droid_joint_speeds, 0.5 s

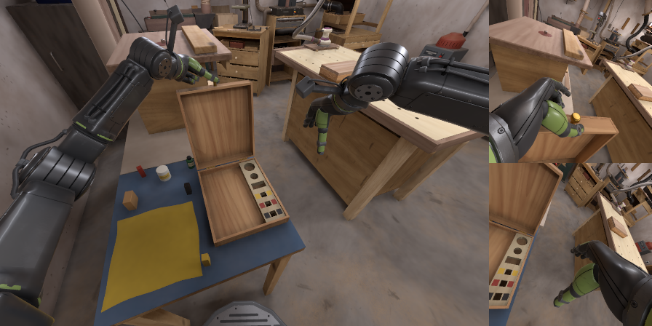R joints 111 52 -94 113 74 -79 62, 501 -199 277, 0 -1 -100, 100 1 0, 96, tips 15 -12 123, 21 106 124, 4 106 125, -13 107 122, -28 104 102. L joints 79 25 -50 74 45 -60 91, 723 99 357, 43 -71 -56, -86 -52 0, 46, tips 15 -5 124, 15 -89 125, 6 -43 74, -10 -40 66, -22 -39 59. Torso joints 429. Base. Camera 106 -2 575, 70 -1 -71, -2 -100 0

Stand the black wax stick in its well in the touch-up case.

[0.00, 0.00, 0.00, 0.00, 0.00, 0.00, 0.00, 0.00, 0.000, 0.000, 0.000, 0.000, 0.000, 0.000, 0.000, 0.000, 0.000, 0.000, 0.000, 0.000, 0.000, 0.000, 0.000, 0.13, 0.17, -0.09, 0.56, 0.16, -0.58, 0.01, 0.85, 0.001, -0.025, -0.002, 0.001, 0.031, -0.002, 0.000, 0.000, -0.002, 0.000, 0.000, -0.002, 0.000, 0.000, 0.000, -0.001, 0.000, 0.000, 0.000]
